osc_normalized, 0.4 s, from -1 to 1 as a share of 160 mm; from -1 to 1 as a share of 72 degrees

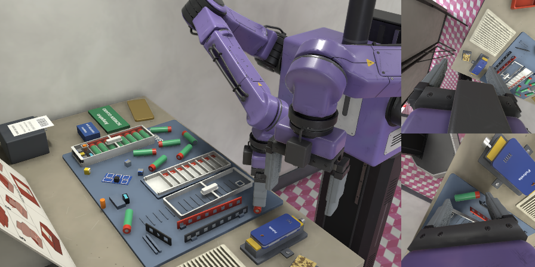R 370 27 859, 0 0 -100, 73 68 0, 78. L 523 256 1067, 0 0 -100, 27 -96 0, 94. Base. Camera 990 600 1505, -52 -68 -51, -80 61 0

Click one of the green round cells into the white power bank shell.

[0.004, -0.005, -0.037, 0.000, 0.000, 0.000, -0.66, 0.000, 0.000, 0.000, 0.000, 0.000, 0.000, -1.00, 0.000, 0.000, 0.000]
